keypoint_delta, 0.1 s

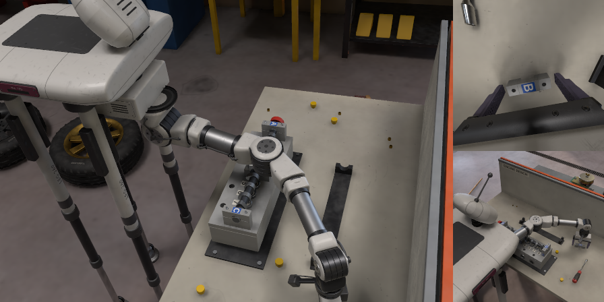R 137 1156 602, -1 100 1, -2 -1 100, 102. Base. Camera 1997, -7 68 73, 99 11 0

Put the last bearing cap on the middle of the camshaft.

R500500500499499534500500466 B500500500
